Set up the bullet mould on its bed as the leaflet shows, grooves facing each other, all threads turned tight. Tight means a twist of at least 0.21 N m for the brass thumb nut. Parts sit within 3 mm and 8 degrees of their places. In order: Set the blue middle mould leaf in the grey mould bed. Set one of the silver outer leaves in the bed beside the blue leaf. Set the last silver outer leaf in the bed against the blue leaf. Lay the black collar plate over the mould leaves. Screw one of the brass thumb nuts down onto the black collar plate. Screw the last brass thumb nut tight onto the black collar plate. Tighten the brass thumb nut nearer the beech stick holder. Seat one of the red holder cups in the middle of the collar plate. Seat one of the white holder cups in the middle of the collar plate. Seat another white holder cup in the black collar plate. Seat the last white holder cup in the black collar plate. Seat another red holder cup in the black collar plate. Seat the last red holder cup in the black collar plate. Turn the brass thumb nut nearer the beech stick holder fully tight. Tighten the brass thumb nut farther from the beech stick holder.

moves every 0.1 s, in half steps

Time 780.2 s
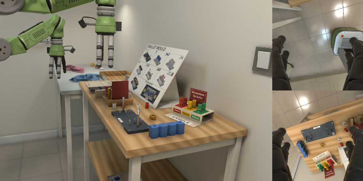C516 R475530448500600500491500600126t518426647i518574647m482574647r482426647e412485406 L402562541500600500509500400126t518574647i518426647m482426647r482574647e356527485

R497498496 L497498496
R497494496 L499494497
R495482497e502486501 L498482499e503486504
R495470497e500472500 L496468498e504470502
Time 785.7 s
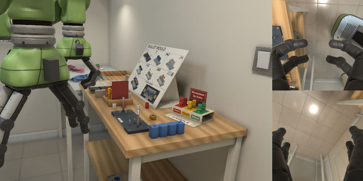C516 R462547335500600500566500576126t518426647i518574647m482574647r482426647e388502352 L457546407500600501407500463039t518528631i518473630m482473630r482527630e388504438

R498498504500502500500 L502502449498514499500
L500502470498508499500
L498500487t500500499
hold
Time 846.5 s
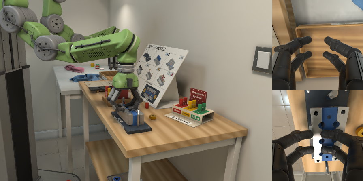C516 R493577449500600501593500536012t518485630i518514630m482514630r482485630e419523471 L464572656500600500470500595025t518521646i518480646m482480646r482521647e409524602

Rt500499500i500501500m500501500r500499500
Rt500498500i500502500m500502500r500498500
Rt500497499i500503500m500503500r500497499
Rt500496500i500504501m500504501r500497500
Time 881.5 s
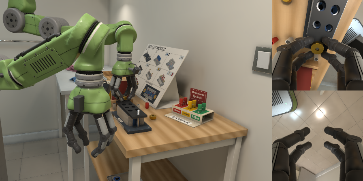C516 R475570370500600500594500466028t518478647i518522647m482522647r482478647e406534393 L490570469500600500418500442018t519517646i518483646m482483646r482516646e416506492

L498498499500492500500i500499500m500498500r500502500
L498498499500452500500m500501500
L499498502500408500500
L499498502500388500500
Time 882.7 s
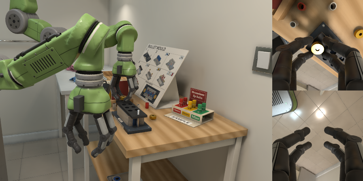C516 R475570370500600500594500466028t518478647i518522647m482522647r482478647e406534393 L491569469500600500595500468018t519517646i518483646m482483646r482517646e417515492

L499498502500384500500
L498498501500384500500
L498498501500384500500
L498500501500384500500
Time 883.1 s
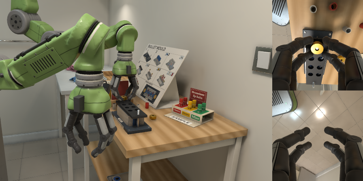C516 R475570370500600500594500466028t518478647i518522647m482522647r482478647e406534393 L491569469500600500586500552018t519517646i518483646m482483646r482517646e418519492

L498500501500384500500
L498498501500384500500e502508499
L496498501500384500500
L498498501500384500500
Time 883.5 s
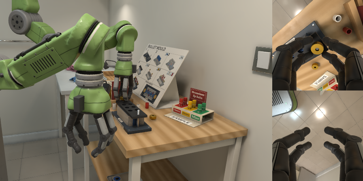C516 R475570370500600500594500466028t518478647i518522647m482522647r482478647e406534393 L490569469500600500516500599018t519517646i518483646m482483646r482517646e418522492

L498500501500384500500
L498500501500384500500
L498498499501384498500
L498498499500384500500
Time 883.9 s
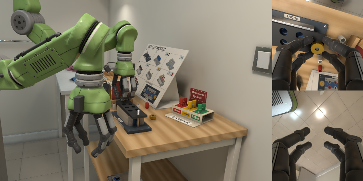C516 R475570370500600500594500466028t518478647i518522647m482522647r482478647e406534393 L490569469500600501435500576018t519517646i518483646m482483646r482517646e419525491

L498498499498384499500t500498500i500502500m500502500r500498500
L498500501500384500500t500496500i500504500m500504500r500496500
L498500501500384500500t500496500m500504500r500496500
L498498499501384498500t500496500i500504500m500504500r500496500
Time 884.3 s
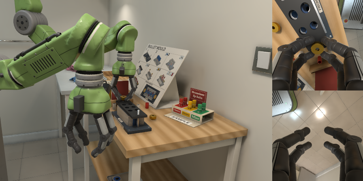C516 R475570370500600500594500466028t518478647i518522647m482522647r482478647e406534393 L490570469500600500400500499011t519513646i518486646m482486646r482514646e420529491

L498498501500394500500t500496500i500504500m500504500r500495500
L498498501500434500500t500496500i500504500m500504500
L498498501500476500500t500496500i500504500m500504500r500495500
Lt500496500i500504500m500505500r500495500
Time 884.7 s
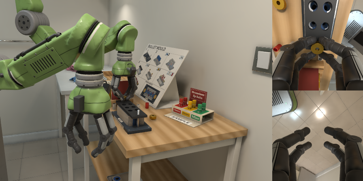C516 R475570370500600500594500466028t518478647i518522647m482522647r482478647e406534393 L490569469500600500409500459004t519509647i518490647m482490647r482510647e420530491

L498500501t500501500i500500501m500500499r500495500
L498500501500508500500t500498499i500504498m500504498r500496498
L498500501500546500500t500493497i500512495m500511495r500490495
L498500501500588500500t500488494i500518491m500517492r500484491
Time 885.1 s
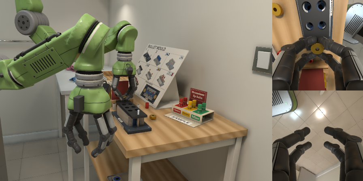C516 R475570370500600500594500466028t518478647i518522647m482522647r482478647e406534393 L490570469500600500402500481000t519507646i518492646m482493646r482506645e420530491

L498498501500608500500t500489495i500518491m500516493e496484501
L498498501500612500500t500490495i500516492m500516492r500484492
L498498501500612500500t499490495i500517491m500517492r500484492
L498498501500612500500
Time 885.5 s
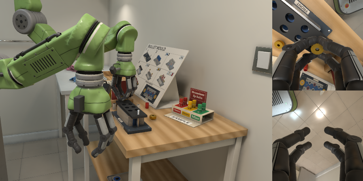C516 R475570370500600500594500466028t518478647i518522647m482522647r482478647e406533393 L490570469500600501414500551000t519505645i518494645m482494645r482505645e419527491

L498498501500612500500
L498498501500610500500
L499498502500610500500
L499496502500612500500t500492496i500514493r500484492
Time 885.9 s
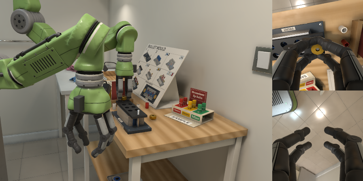C516 R475570370500600500594500466028t518478647i518522647m482522647r482478647e406533393 L491570469500600500491500600000t519503644i518497644m482497644r482503644e419525491

L499496502500610500500
L499496502500610500500
L499496502500612500500t499491496
L499496502500612500500
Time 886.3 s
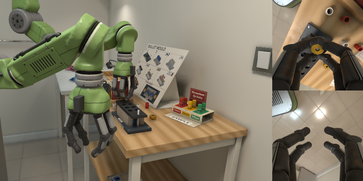C516 R475570370500600500594500466028t518478647i518522647m482522647r482478647e406533393 L491570469500600500567500574000t519502644i518496644m482497644r482503644e418522492

L499496502500612500500
L499496502500612500500i500516492m500515492
L498496499500612500500r500485492
L498496499500610500500
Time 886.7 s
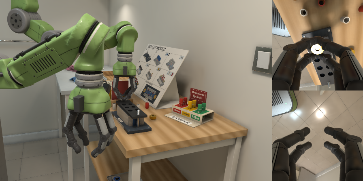C516 R475570370500600500594500466028t518478647i518522647m482522647r482478647e406533393 L491570469500600500600500500000t519502644i518496645m482497644r482503644e418519492

L498496499500610500500
L498496499500612500500
L498496499498612499500
L498496499498612499500
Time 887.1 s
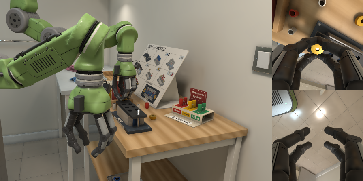C516 R475570370500600500594500466028t518478647i518522647m482522647r482478647e406533393 L491570469500600500574501433000t519502644i518496645m482497645r482503644e417516492

L498496499500612500500
L498496499500612500500
L498496499500610500500
L498496499500610500500
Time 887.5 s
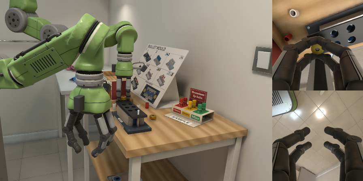C516 R475570370500600500594500466028t518478647i518522647m482522647r482478647e406533393 L491570469500600501501501400000t519502644i518496645m482497645r482503644e417512492

L498496499498612499500
L498496501498606499500
Re502502499 L498496499500574500500t499497498i500509495m500508495r500491495e502468501
L498496499500538500500t499507501i500497500m500495500r500504500
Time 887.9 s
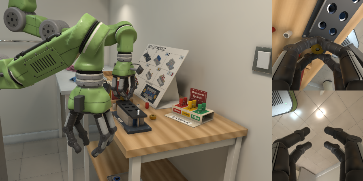C516 R475570370500600500594500466028t518478647i518522647m482522647r482478647e406533393 L491570469500600500432500426000t519502644i518496645m482497645r482503645e417508492

L498496499500514500500t499514502i500488502m500487502r500513502
Lt499515502i500486502m500485502r500515502
Lt499512502i500486502m500486502r500514502
Lt500504501i500493501m500492501r500507501
